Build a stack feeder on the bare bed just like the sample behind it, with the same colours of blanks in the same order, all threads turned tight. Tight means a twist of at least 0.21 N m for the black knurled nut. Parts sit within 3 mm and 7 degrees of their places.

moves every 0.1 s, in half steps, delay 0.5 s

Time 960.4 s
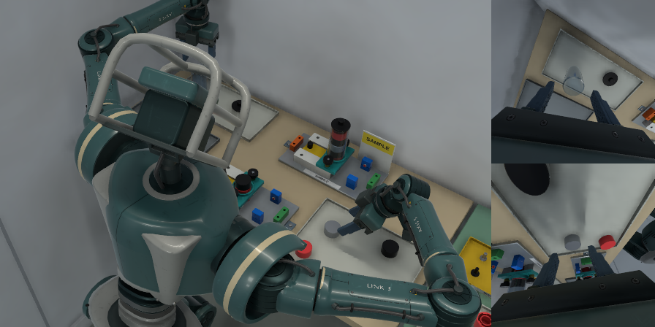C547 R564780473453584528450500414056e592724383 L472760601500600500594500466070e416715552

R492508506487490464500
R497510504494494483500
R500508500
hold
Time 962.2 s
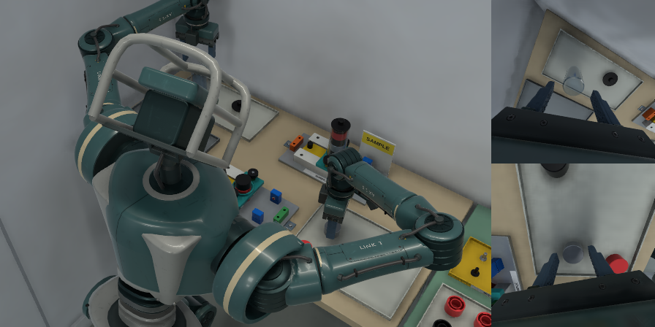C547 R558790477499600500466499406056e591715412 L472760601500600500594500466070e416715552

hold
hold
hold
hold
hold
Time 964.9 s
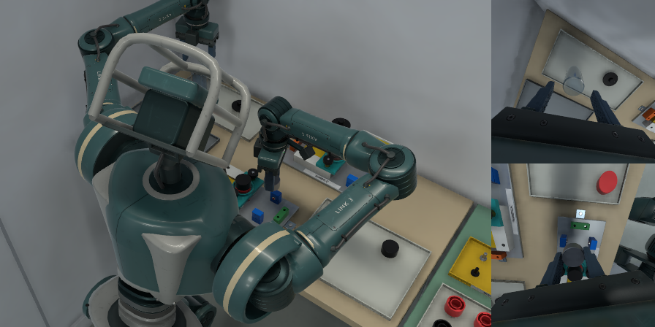C547 R517769496500600500470500404038e574704443 L472760601500600500594500466070e416715552

R499512503
R500506500
hold
R502502499
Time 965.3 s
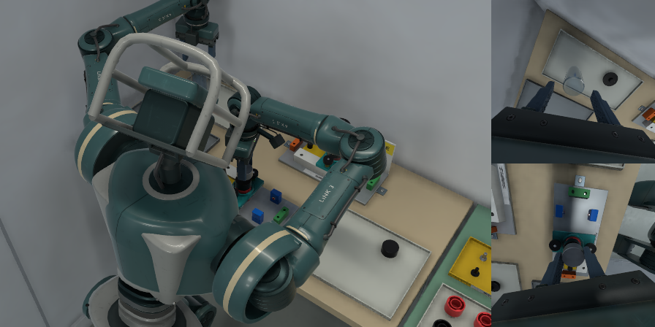C547 R502769503500600500472500404038e562704455 L472760601500600500594500466070e416715552

hold
hold
hold
R500502500
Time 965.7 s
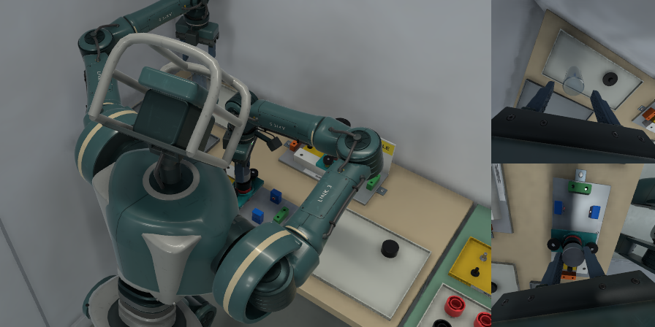C547 R502772503500600500472500404038e560706456 L472760601500600500594500466070e416715552

R502504499
R502506499
R502508499
R500510500
R500508500
R500506500
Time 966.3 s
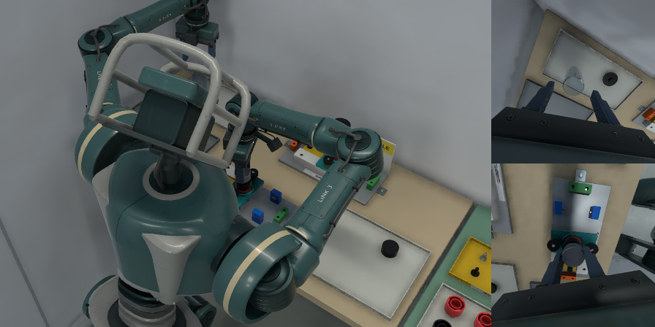C547 R502772503500600500472500404038e561706456 L472760601500600500594500466070e416715552

hold
hold
R500500500
hold
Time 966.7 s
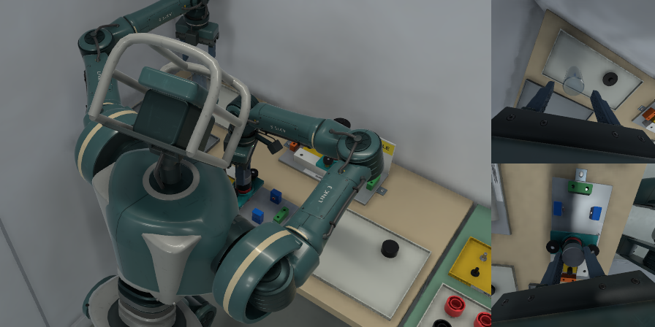C547 R502774503500600500472500404038e561707456 L472760601500600500594500466070e416715552

hold
hold
R500500500500500500510
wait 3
R500496500
R500484500
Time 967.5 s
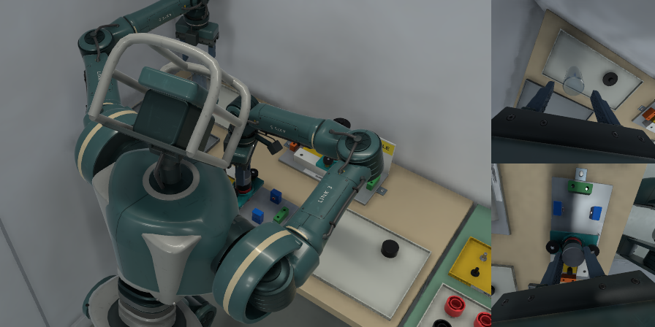C547 R502774503500600500472500404038e561707456 L472760601500600500594500466070e416715552

R503472501
R508466498502504499500
R520466490501512502503
R545474478500524500500
R575484466500538500500
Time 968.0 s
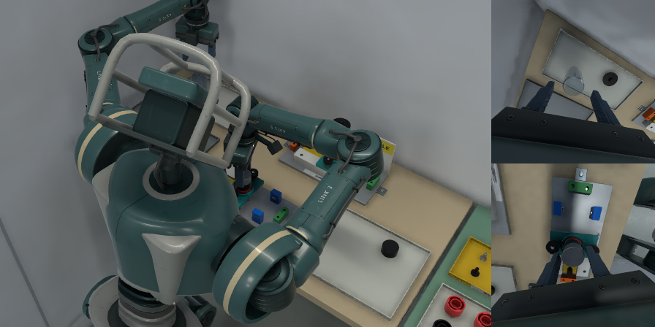C547 R502774503500600500472500404048e561707456 L472760601500600500594500466070e416715552

R601494455500546500500
R615500448500548500505
R618506445500548500500
R618510445498546501500
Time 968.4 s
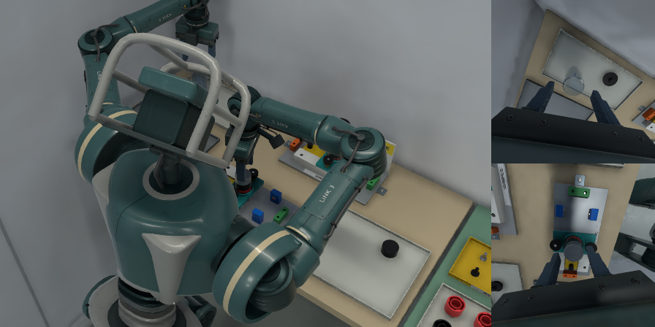C547 R504768502499600501469501405052e562704454 L472760601500600500594500466070e416715552

R620516444497544499500
R620518446497544499504e542508399
R620520446499544498500
R619522447500544500500
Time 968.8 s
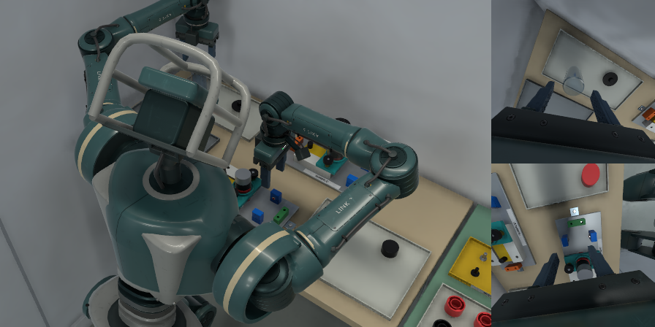C547 R523766494500600501442501419056e576702439 L472760601500600500594500466070e416715552

R616528446500546500500
R614530447500546500500
R605532451497544499500
R591532458497540499500e502514450
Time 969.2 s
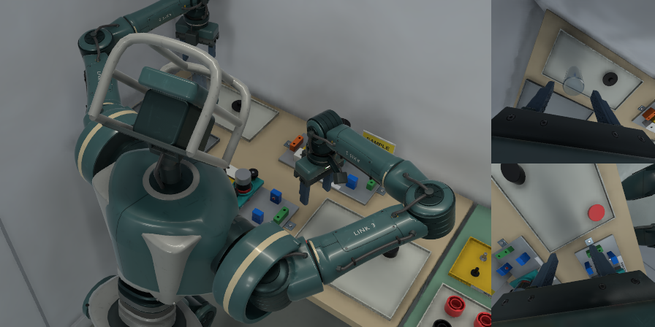C547 R548769482500600501418500442060e587704418 L472760601500600500594500466070e416715552

R573534467499536498500
R551530477501528497500
R528526489499518498500
R512518497
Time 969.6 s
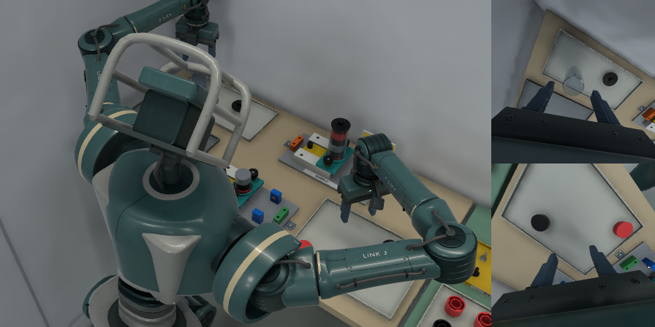C547 R573774471499600501404500471060e592709398 L472760601500600500594500466070e416715552

R502512499
hold
hold
hold
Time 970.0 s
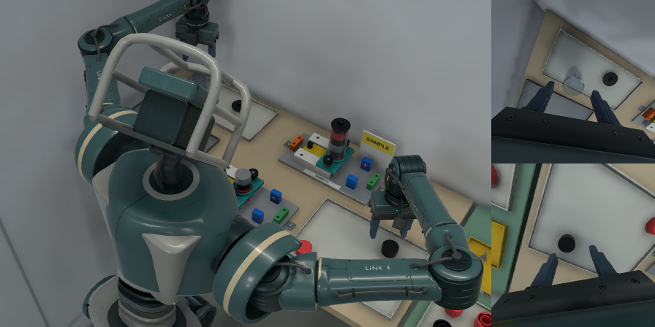C547 R589781464500600500400500497060e592712390 L472760601500600500594500466070e416715552

hold
R501510502
R503520501500500500495
R504534498
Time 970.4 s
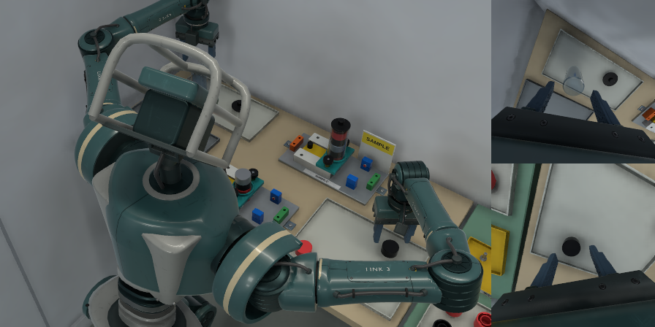C547 R590784464500600500400500500060e592713390 L472760601500600500594500466070e416715552

R505540497
R504534498
R502522499
R500510500
hold
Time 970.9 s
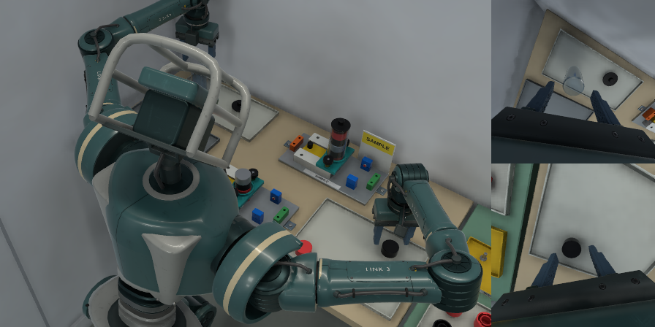C547 R590786464500600500400500500056e592714390 L472760601500600500594500466070e416715552

hold
R500500500500500500475
hold
hold
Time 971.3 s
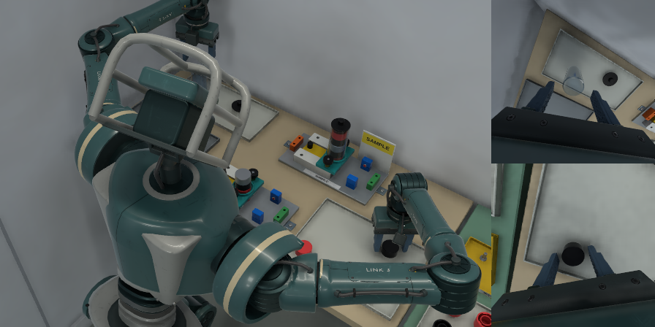C547 R591792463500600500400500500055e593717391 L472760601500600500594500466070e416715552

hold
hold
hold
hold
R500500500500500500490
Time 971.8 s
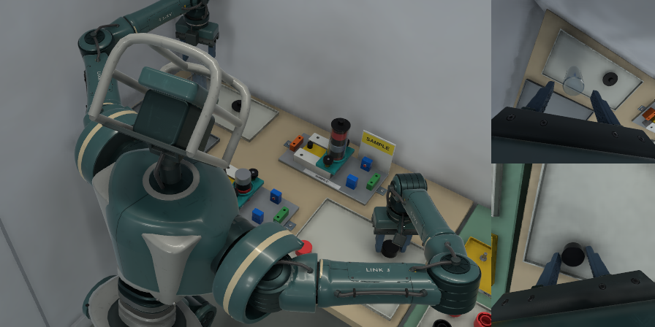C547 R591793463500600500400500500043e593717391 L472760601500600500594500466070e416715552

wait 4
R500488500
R496476502
R480464510501494502500
R460460517501490502500
R433454531500484500500e498472532
R411450541500480500500e497470548
R397452548500478500500e493466563
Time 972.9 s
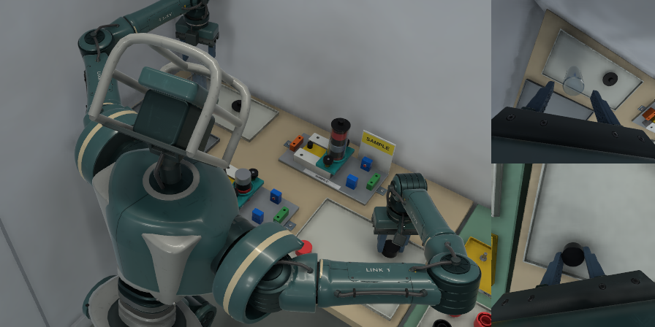C547 R591792463500600500400500500038e593717391 L472760601500600500594500466070e416715552

R390458549500480500500
R388458553500480500500
R388462553500482500500
R385464552500482500500
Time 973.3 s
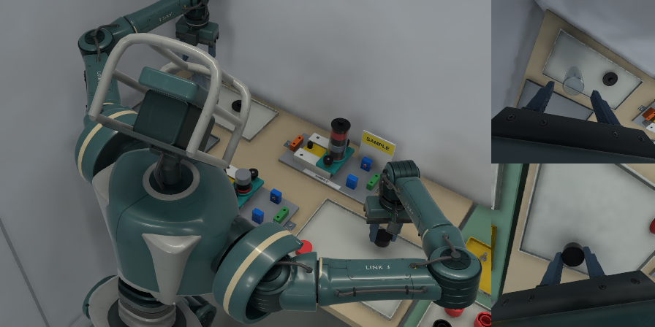C547 R583784467500600500400500494038e592713393 L472760601500600500594500466070e416715552

R387468551501482502500
R386468553501480502500
R386472553503480501500e445476593
R386476553502480499500e436476591
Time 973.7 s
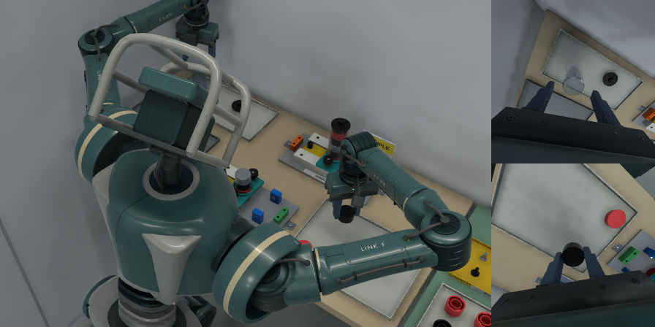C547 R561774477500600500402500478038e590707408 L472760601500600500594500466070e416715552

R387478551500480500500
R397484548501480502500
R411492541501482502500
R431504531503484501500
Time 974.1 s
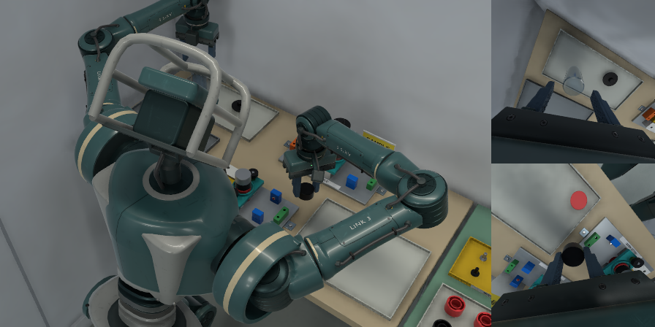C547 R534766489500600500407500464038e580701433 L472760601500600500594500466070e416715552

R449512523503486501500
R473516513
R491516504500496500500
R501512502
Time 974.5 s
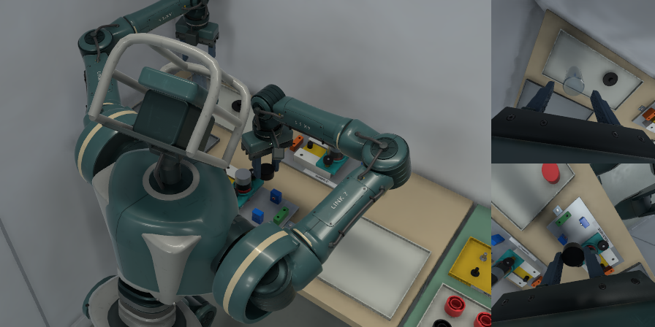C547 R514763498500600500412500452038e569699446 L472760601500600500594500466070e416715552

R501508502
R500504500
hold
hold
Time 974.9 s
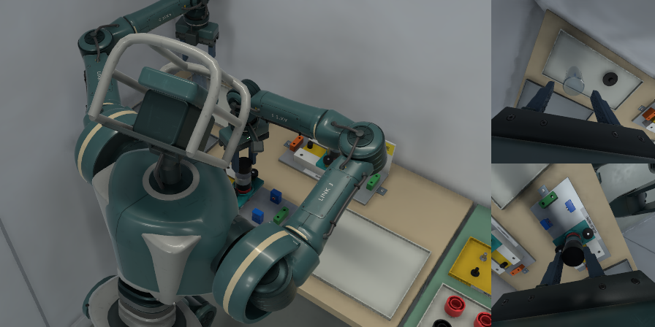C547 R502765503499600501417500444038e561700454 L472760601500600500594500466070e416715552

hold
hold
R500502500
R498506501
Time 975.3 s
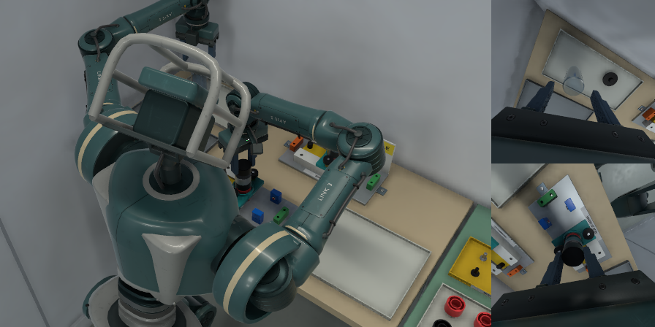C547 R502766503499600501417500444038e560701455 L472760601500600500594500466070e416715552

R498508501
R500508500
R500508500
R500510500
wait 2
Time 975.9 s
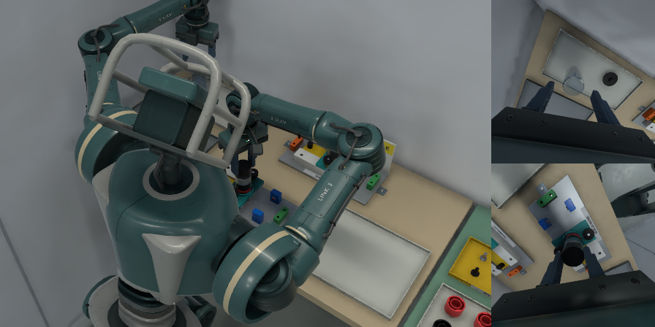C547 R502767503499600501417500444038e560702455 L472760601500600500594500466070e416715552

hold
R500502500500500500511
hold
hold
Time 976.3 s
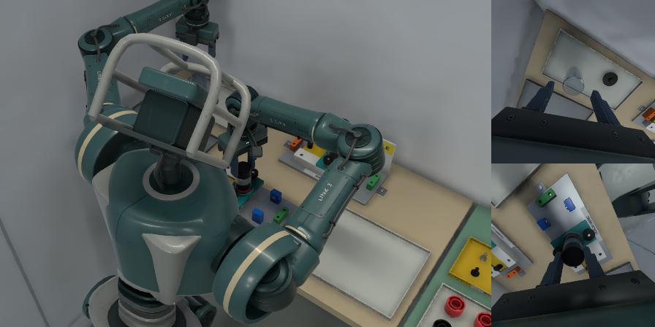C547 R502769503499600501417500444038e560702455 L472760601500600500594500466070e416715552

hold
R500492500
R500478500
R503464496500502500500
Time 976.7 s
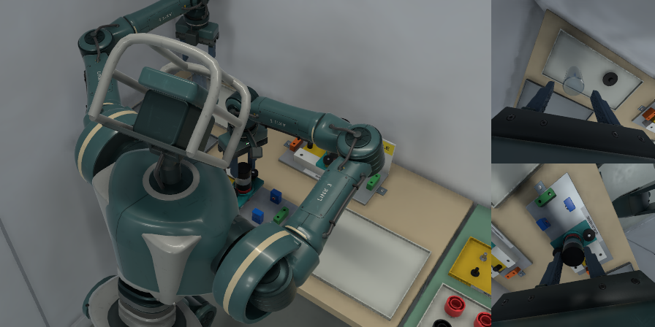C547 R502769503499600501417500444044e560703455 L472760601500600500594500466070e416715552

R507458492
R522468476500506500504
R543484452500510500500
R565504428498512501508
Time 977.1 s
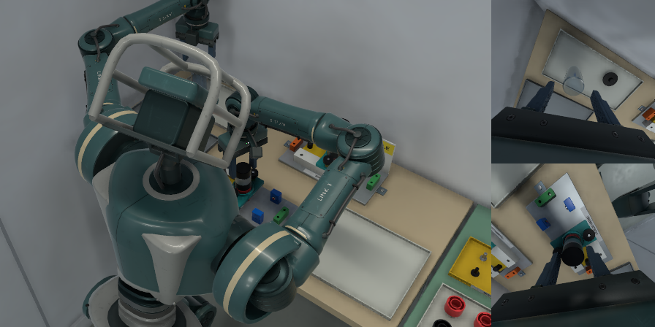C547 R502768503499600501417500444049e560703455 L472760601500600500594500466070e416715552

R580520412498514501500
R587536404497516499503e578508404
R590544401497516499500e572514396
R586550407497514499500e564522393
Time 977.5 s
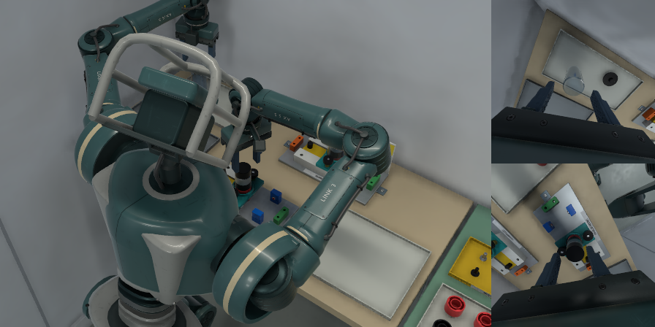C547 R505761500500600501416500446053e562699452 L472760601500600500594500466070e416715552

R576554414498512501500e552528397
R562554430497512499500e540534414
R547552446499510498500e528532433
R533546466499508498500e516524459
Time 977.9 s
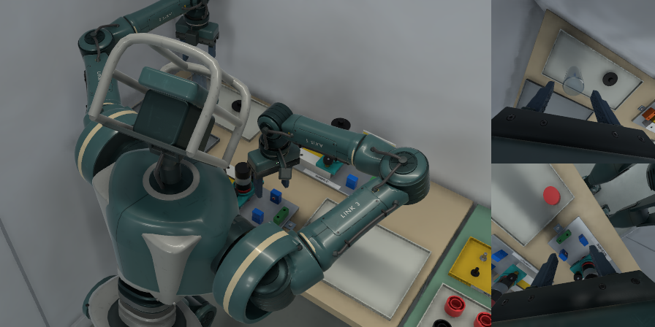C547 R522766482500600501411500455060e577699436 L472760601500600500594500466070e416715552

R516534483
R505520496
R500508500
R500502500
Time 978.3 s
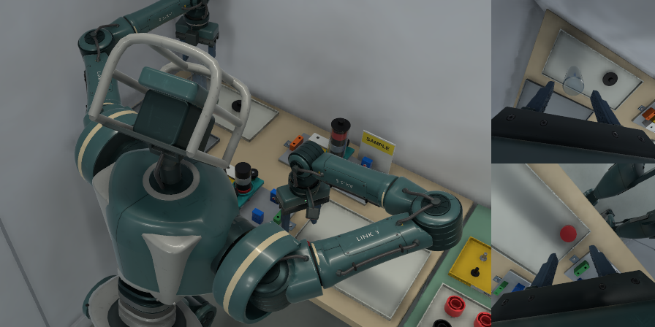C547 R537777465500600500407500464060e588705415 L472760601500600500594500466070e416715552

hold
hold
hold
R500510500
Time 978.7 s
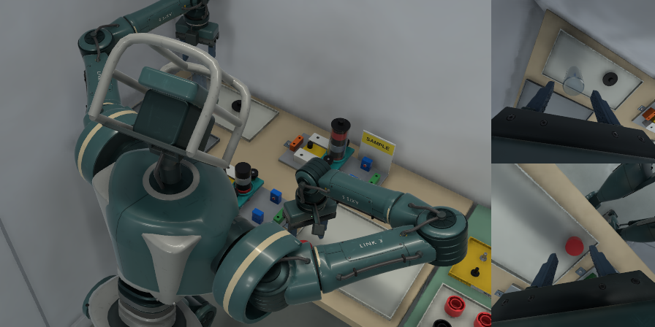C547 R540783462500600500406500466060e590709410 L472760601500600500594500466070e416715552

R497520499500500500496
R496530497
R496534497
R497530499
R498518501
R500508500
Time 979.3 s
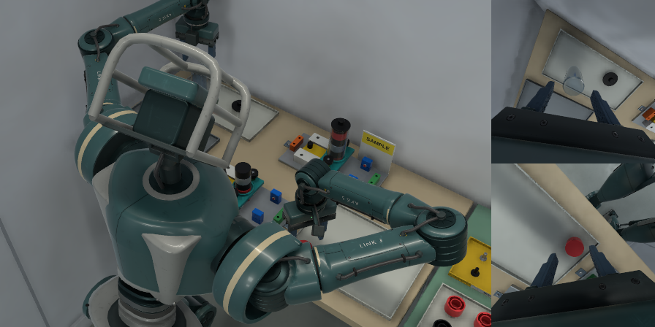C547 R540785462500600500406500466059e591709410 L472760601500600500594500466070e416715552

hold
hold
R500500500500500500475
hold
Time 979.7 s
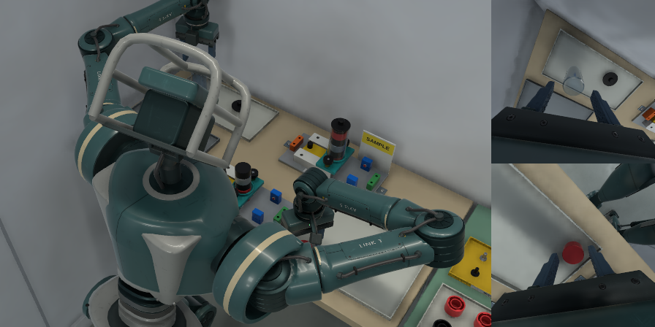C547 R539791462500600500406500466056e591713411 L472760601500600500594500466070e416715552

hold
hold
hold
hold
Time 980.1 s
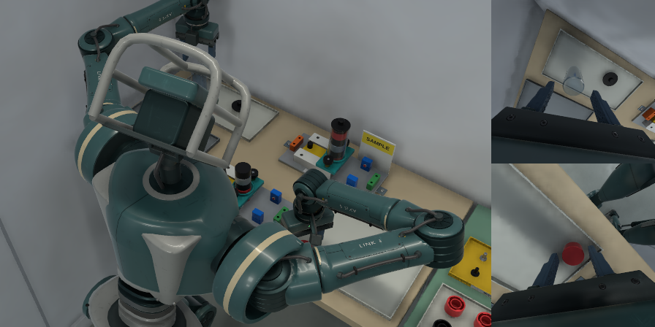C547 R539791462500600500406500466051e591714412 L472760601500600500594500466070e416715552

R500500500500500500491
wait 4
R500488500
R497472504
R484452517500498500500
R468438535
R452428557500498500500e473454564
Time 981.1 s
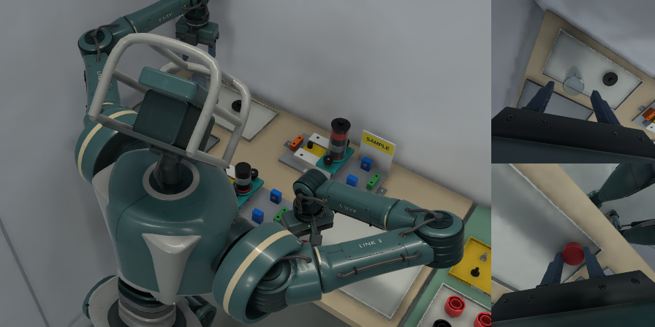C547 R539791462500600500406500466038e591714412 L472760601500600500594500466070e416715552

R438424573501496502500e460452582
R428426582
R425430583500496500500
R422434587502496499500
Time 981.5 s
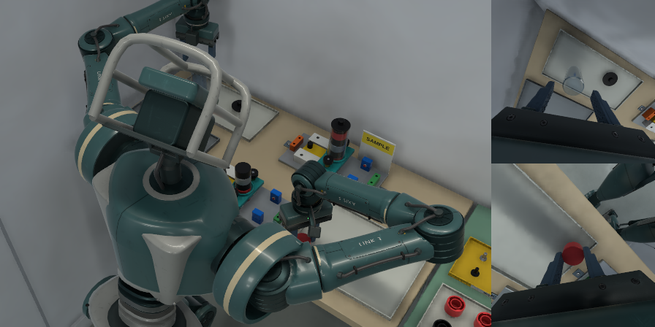C547 R537784464500600500406500465038e590711412 L472760601500600500594500466070e416715552

R425444583503496501500
R429454579503496501500
R440468569503496501500
R451484555
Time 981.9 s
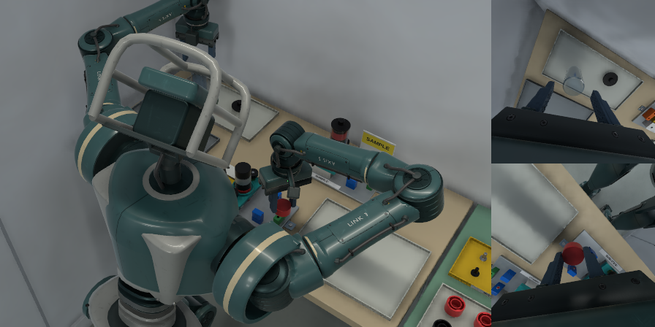C547 R524769479500600500407500463038e583702428 L472760601500600500594500466070e416715552

R465500542500498500500
R480512523500498500500
R494518510
R501514502
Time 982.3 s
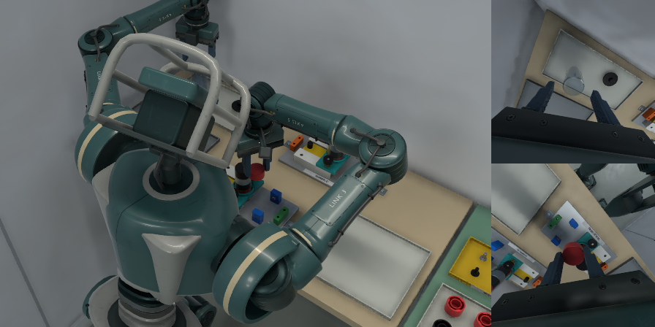C547 R509758496500600500408500461038e569697446 L472760601500600500594500466070e416715552

R500508500
hold
R500502500
hold
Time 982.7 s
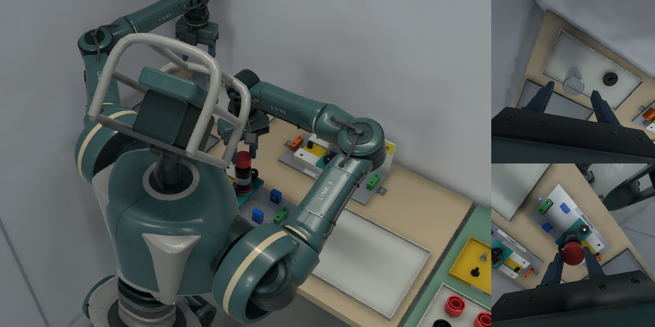C547 R502758503499600500409500459038e560697454 L472760601500600500594500466070e416715552

hold
hold
R500502500
R500506500
R500508500
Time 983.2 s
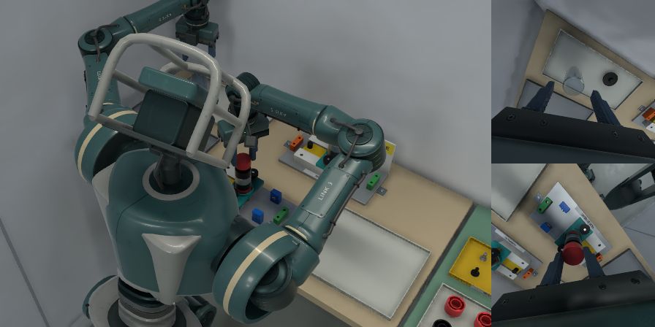C547 R502760503499600501409500459038e560698454 L472760601500600500594500466070e416715552

R500510500502498499500
R500510500
R500508500500500500500
R500506500
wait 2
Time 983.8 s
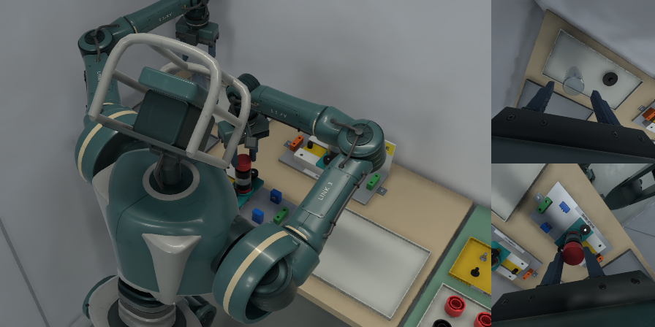C547 R502761503499600501409500459038e560699454 L472760601500600500594500466070e416715552

R500502500500500500511 L498516496500500500496
R500500500 L499534494500500500494
R500488500 L499554494
R502472499 L500560496
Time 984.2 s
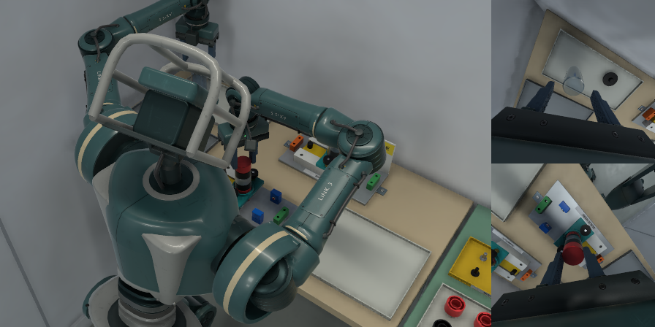C547 R502762503499600501409500459038e560699454 L472760601500600500594500466070e416715552

R511462495500504500500 L499550498
R526460485500508500500 L497534499
R558466469500512500500e543476452 L500516500500500500473
R588478453500516500500 L500506500
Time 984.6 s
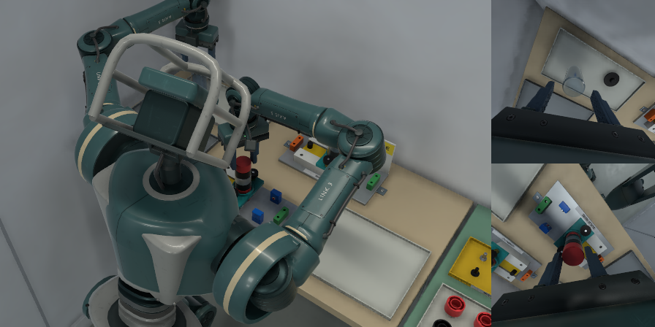C547 R502763503500600501409500459048e560699454 L472763600500600500594500466070e415716552

R611492439498520501500
R618500436498522501500
R614508438498522501500
R607512441497520499500 L500500500500500500493
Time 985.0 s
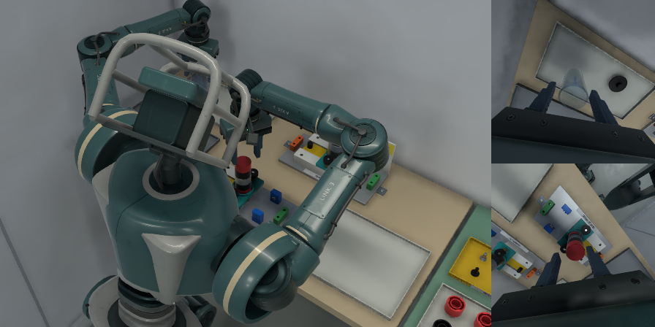C547 R505756502500600501408500461049e562696452 L472773600500600500594500466064e414719551

R588516453497516499500 L500500500500500500504
R567516465499514498500
R544516476499510498500
R524514486500506500500
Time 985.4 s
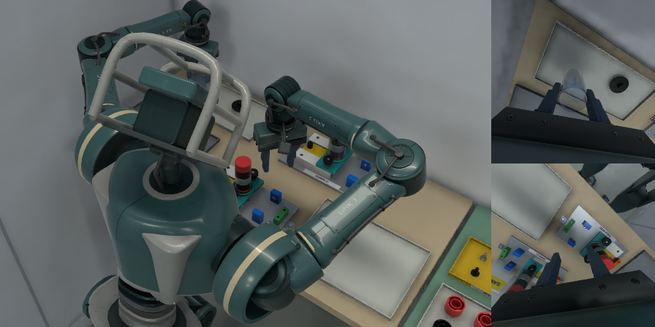C547 R529753489499600501403500476049e580696429 L472774600500600500594500466047e414719552

R511508495
hold
hold
hold
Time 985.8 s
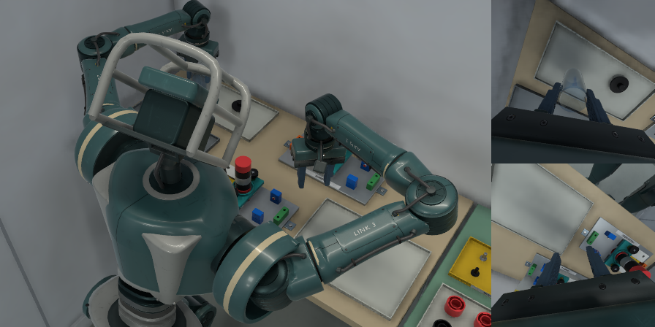C547 R545756481500600501401500486049e586699417 L472774599500600500594500466047e414719552

hold
L500488500
L502474495500502500500
L509460478500512500500
L517452454500526500500
L528444424500538500500
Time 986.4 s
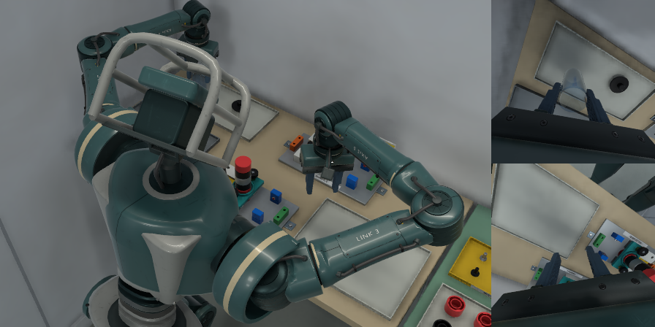C547 R548758479500600501401500489049e587700414 L472774599500600500594500466047e414719552

L534442401498542501500
L539442388498544501500
L541444380497544499500
L542448377497542499500e509476500
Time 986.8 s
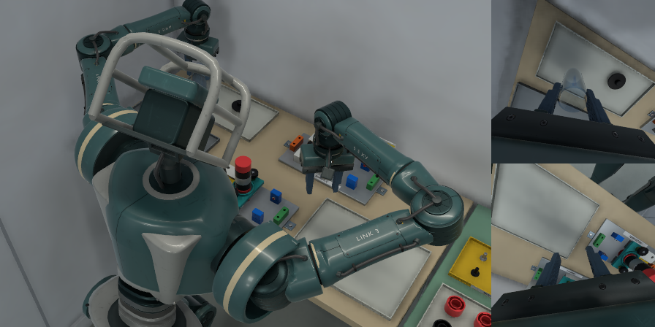C547 R548758479500600501401500489049e587700414 L472769598500600500593500463047e413718551

L542452377497542499500
L542454377498542501500
L543454374498542501500
L545456373497542499500
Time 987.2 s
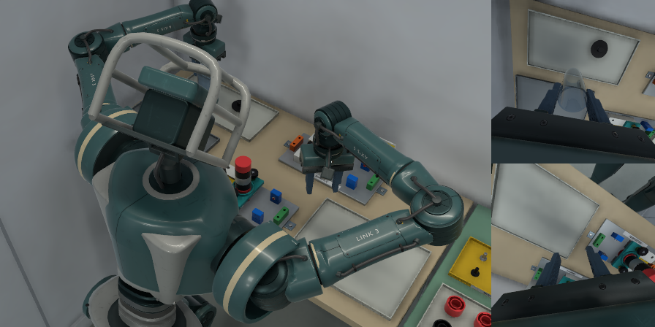C547 R548758479500600501401500489049e587700414 L479758579500600501578501438047e410715550

L543458374497542499500e563464505
Re498492501 L543462374498544501500e574458502
L543466374498546501500e584460499
L541474382497544499500e581462494
